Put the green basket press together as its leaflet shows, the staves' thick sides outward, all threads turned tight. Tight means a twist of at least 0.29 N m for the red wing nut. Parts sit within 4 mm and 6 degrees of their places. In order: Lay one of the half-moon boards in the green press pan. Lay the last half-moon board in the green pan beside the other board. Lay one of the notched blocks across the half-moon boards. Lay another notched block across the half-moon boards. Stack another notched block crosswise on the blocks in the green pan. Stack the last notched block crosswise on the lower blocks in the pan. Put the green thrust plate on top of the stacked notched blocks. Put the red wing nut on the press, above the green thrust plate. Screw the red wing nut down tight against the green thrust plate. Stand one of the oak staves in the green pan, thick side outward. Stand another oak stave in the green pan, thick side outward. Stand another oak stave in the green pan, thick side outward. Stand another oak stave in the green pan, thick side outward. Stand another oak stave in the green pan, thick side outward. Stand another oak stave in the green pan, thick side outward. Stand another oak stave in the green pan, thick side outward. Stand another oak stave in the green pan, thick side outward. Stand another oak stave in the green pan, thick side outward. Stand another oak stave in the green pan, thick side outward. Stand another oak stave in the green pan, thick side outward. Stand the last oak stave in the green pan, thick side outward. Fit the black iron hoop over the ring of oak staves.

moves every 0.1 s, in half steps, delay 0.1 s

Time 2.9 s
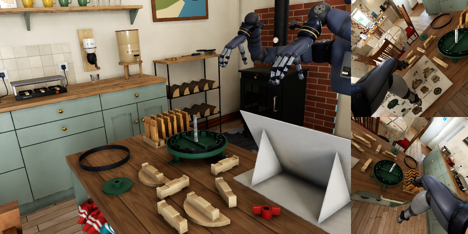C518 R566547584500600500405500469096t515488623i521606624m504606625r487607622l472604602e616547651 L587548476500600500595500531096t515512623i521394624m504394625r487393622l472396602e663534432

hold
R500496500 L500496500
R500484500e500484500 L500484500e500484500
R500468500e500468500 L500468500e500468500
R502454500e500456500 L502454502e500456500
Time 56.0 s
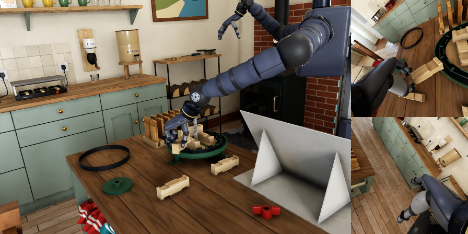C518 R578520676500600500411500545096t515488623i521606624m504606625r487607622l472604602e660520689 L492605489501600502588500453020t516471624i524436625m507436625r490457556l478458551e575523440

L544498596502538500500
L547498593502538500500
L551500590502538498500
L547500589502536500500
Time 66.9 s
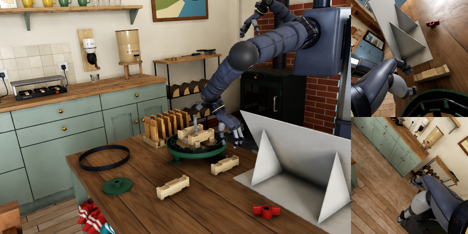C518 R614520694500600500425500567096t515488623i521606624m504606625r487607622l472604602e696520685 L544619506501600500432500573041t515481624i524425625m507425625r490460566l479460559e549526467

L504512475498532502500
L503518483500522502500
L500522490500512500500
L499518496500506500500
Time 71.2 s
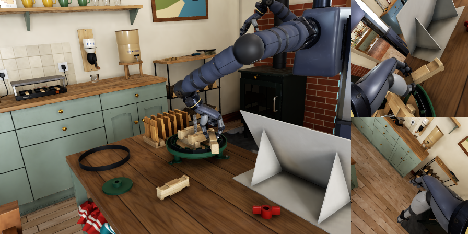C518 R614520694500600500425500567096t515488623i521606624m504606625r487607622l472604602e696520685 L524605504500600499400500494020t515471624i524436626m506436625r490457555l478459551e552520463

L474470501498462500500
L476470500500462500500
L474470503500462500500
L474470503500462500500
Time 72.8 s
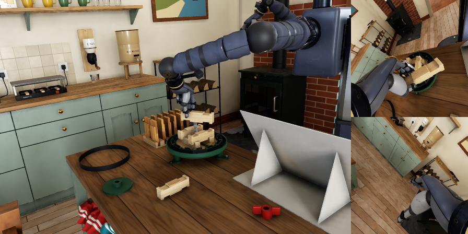C518 R614520694500600500425500567096t515488623i521606624m504606625r487607622l472604602e696520685 L502580505502600499465500406020t515471624i524436626m506436625r490457555l478459551e559513456

L476476502500462500500
L476482504500462500500
L477488506500462500500
L477500508500462500500
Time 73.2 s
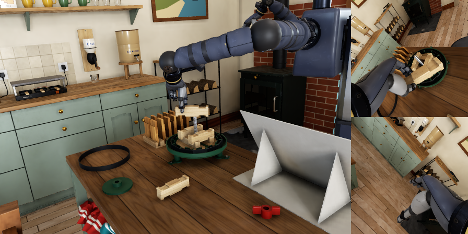C518 R614520694500600500425500567096t515488623i521606624m504606625r487607622l472604602e696520685 L497576506502600500493500400020t515471624i523436626m506436625r490457555l478459551e561511454

L477510510500462500500
L478520512500462500500
L478526514500462500500
L478528514500462500500
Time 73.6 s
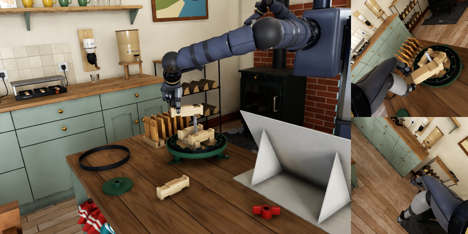C518 R614520694500600500425500567096t515488623i521606624m504606625r487607622l472604602e696520685 L491579508503600500521500402020t515471624i523436626m506436625r490457555l478459551e562510454

L478528514500462500500
L478528514500462500500
L480528514500462502500
L480528514500462502500
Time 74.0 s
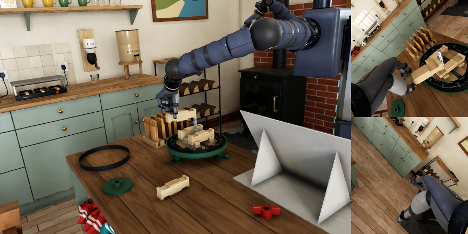C518 R614520694500600500425500567096t515488623i521606624m504606625r487607622l472604602e696520685 L487585511503600501548499412020t515471624i523436626m506436625r490457555l478459551e561511455

L478528514500462500500
L479526516502462500500t502474490m500511496
L480526514500460500500
L484524513500460500500
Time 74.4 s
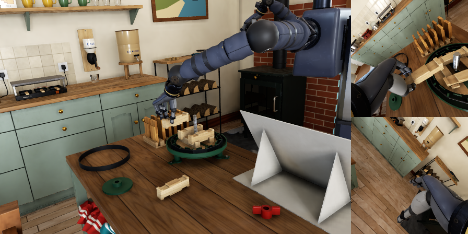C518 R614520694500600500425500567096t515488623i521606624m504606625r487607622l472604602e696520685 L482591514502600502571500429020t515471624i523436626m506436625r490457555l478459551e558512457

L490524514500462500500
L496520513500462500500
L504516511500460500500
L516510511500460500500
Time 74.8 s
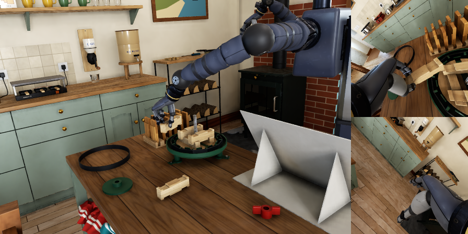C518 R614520694500600500425500567096t515488623i521606624m504606625r487607622l472604602e696520685 L480596517502600502588499452020t515471624i523436626m506436625r490457555l478459551e557514458

L528504509500460502500
L534500508500460502500
L538498509500460500500
L538498509502462500500
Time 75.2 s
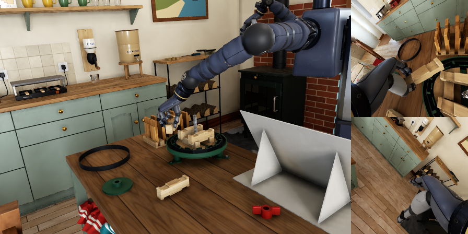C518 R614520694500600500425500567096t515488623i521606624m504606625r487607622l472604602e696520685 L486597519501600503598500479020t515471624i523436626m506436625r490457555l478459551e557514458

L534498508502464500500
L521498504500476500500
hold
hold
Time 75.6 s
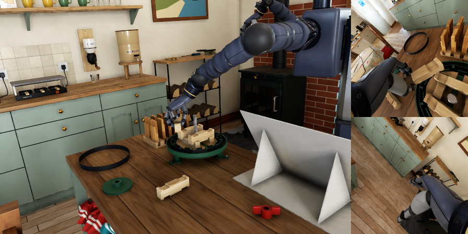C518 R614520694500600500425500567096t515488623i521606624m504606625r487607622l472604602e696520685 L492597521500600503600500500020t515471624i523436626m506436625r490457555l478459551e557514458

hold
L515500505500484500500
L532500508502468500500
L541500511502462500500
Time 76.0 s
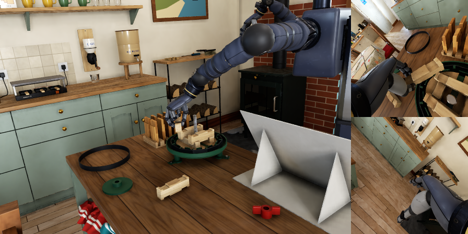C518 R614520694500600500425500567096t515488623i521606624m504606625r487607622l472604602e696520685 L494597521500600504600500508020t515471624i523436626m506436625r490457555l478459551e556515458

L541500511500462500500
L538498509500462500500
L536500510500462498500
L534502508500464498500
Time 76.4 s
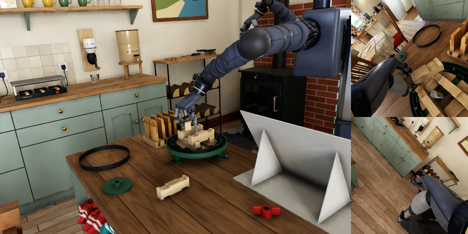C518 R614520694500600500425500567096t515488623i521606624m504606625r487607622l472604602e696520685 L502597524498600504593500536020t515471624i523436626m506436625r490457555l478459551e554519461

L532504508500470500500
L521514506500480500500
L513522504500488500500
L504518501
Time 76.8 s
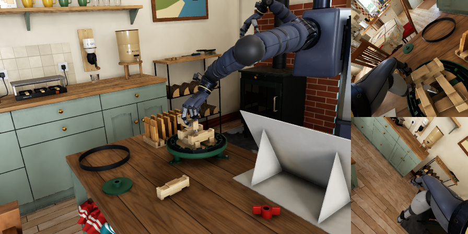C518 R614520694500600500425500567096t515488623i521606624m504606625r487607622l472604602e696520685 L508599525498600504585500553020t515471624i523436626m506436625r490457555l478459551e551523464

L500508500
hold
L502500500
hold
